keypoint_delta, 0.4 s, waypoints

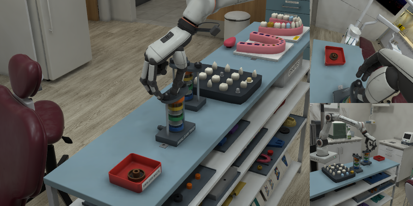R 8 617 1264, 0 100 -1, -95 0 -30, 29, tips 21 42 176, 34 92 177, 9 92 177, -14 57 93, -30 55 84. Base. Camera 802, -2 46 89, 100 5 0

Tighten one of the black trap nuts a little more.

R501507499502500503493500501t500499501i500501500m500501500r500500501l500500500 B500500500
